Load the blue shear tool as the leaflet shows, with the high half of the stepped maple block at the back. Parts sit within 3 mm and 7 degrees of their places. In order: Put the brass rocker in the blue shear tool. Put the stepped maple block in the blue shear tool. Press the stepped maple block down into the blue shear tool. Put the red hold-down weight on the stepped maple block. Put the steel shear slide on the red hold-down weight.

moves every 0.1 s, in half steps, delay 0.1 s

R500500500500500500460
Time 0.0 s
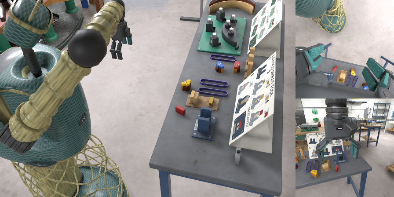C544 R447721565500600501534499594112e440633448

R510504499500504500460
R524512495500510500460
R549522493498520500460
R571532488498528500477
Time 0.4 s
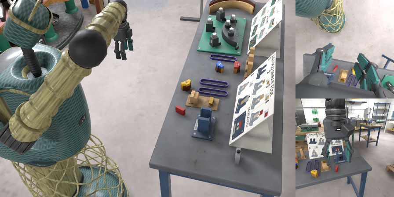C544 R453724564500600500541500591056e441635448

R585538487498534498500e508508508
R591542485498538498500e507506514
R595540486498540498500e511510517
R595542484498538498500e515516517
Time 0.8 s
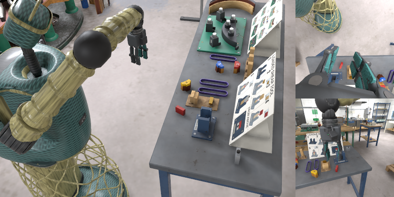C544 R472733561500600499564501577046e444637451

R595544484498538496500e517518519
R595542486498540496500e519520521
R595540486498540498500e519524525
R595542486498538498500e535542512
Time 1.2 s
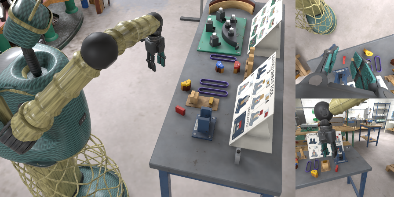C544 R493742558500600497584502555046e449642456

R595542486498538496500e546554505
R595544484498538496500e539548514
R595544484498538498500e541558511
R595542488498540496500e544566509
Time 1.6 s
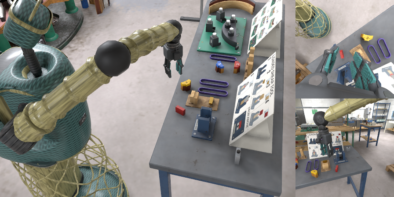C544 R513751555499600496596502529046e458654457

R595544486498540496500e541564512
R595544486498538498500e543574511
R593542486498538498500e539572516
R595544486496538496500e537580518
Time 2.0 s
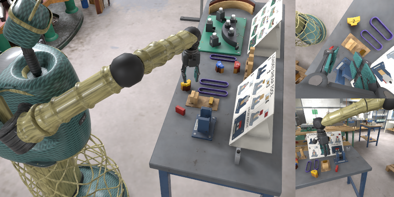C544 R534761551498600494600502500046e467670460

R591546487496540496500e537588516
R585558489498542496500e541604512
R569570490498532496500e538608506
R549582493498516498500e528598506
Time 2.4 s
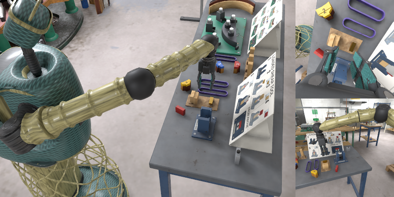C544 R550771549497600493597501475046e474686463

R524574497500506498500e520580495
R508554500e515556491
R502530500
R500512500
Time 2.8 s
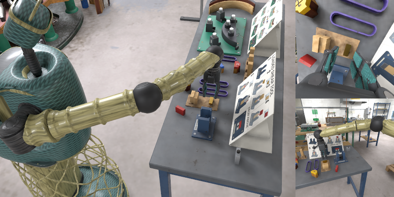C544 R555785548497600493595500470046e479704462

hold
hold
R500502500
R502514498
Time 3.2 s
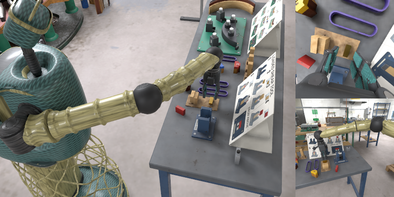C544 R555785548498600493595500470046e479705462

R504526498
R506534498
R506536498
R502532498
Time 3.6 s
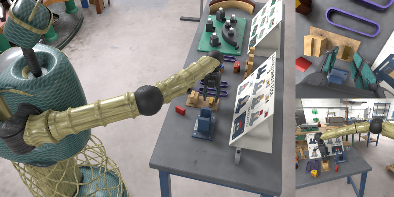C544 R556791548498600493595500470046e480708463

R502524498
hold
R500504500
hold
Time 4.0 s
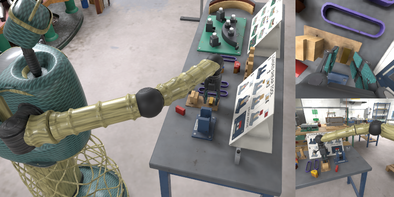C544 R556795547498600493595500470046e480711463

R498500500500500500460
R500500500500500500460
R500498500500500500460
R500498500500500500466
hold
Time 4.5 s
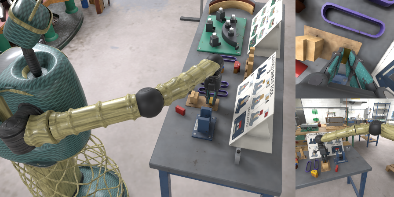C544 R556795547498600493595500470018e480711463

hold
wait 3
R498482500
R498462500
R500440500498500500500
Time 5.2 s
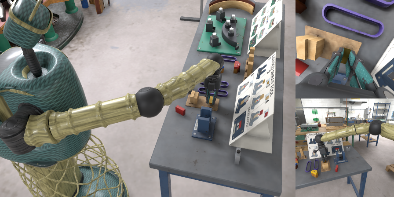C544 R556792547498600493595500470018e480709463

R500424500496500500500
R498410498492500502500e490462507
R497404490490502501500e494470504
R490414465490502501500
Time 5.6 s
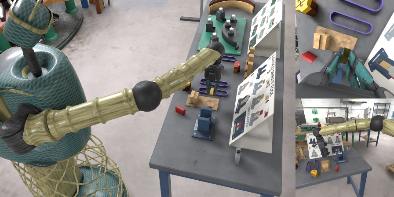C544 R556776547498599489595499470018e479703463

R482434439490500501500
R475462416490500503500
R470484404490502503500
R470498400490502503500
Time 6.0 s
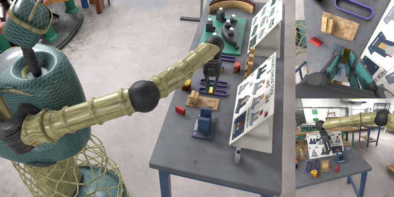C544 R552764533497598482595497470018e477693454

R470500400490500503500
R472502406492500504500
R475506418494500502500
R483516447496502502500
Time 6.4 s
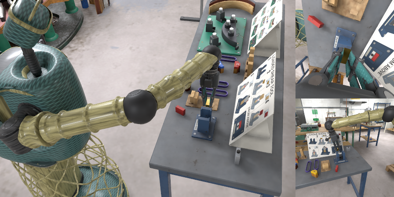C544 R546765513496597476595496470018e475687436

R492524473
R496518494498500502500
hold
hold
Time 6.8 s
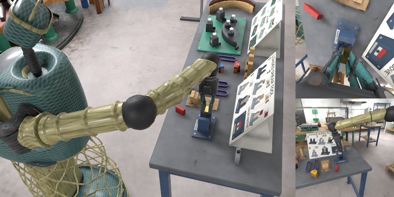C544 R544768507495597474595497469018e474687430

hold
R500510500
R500522500502498498500
R500524500
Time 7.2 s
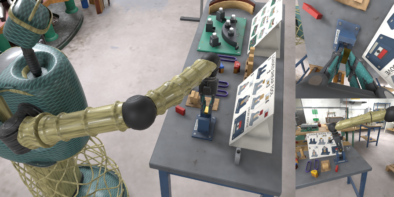C544 R544770507495597475595497469018e474688429

R500522500
R500520500
R502520500
R512510497
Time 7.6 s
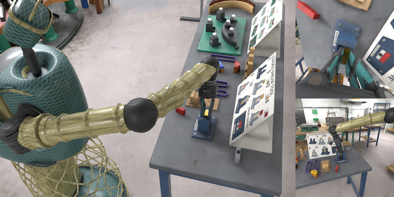C544 R545775507496597475595496470018e475691429

R520502493
R518498493
hold
hold
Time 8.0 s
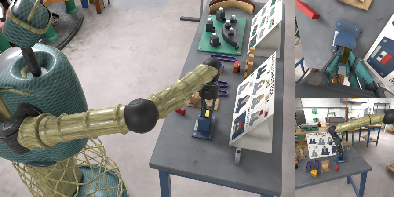C544 R545776507494597476595499470018e475693430

R520500493498500494510
R522500493
R525502491
hold
hold
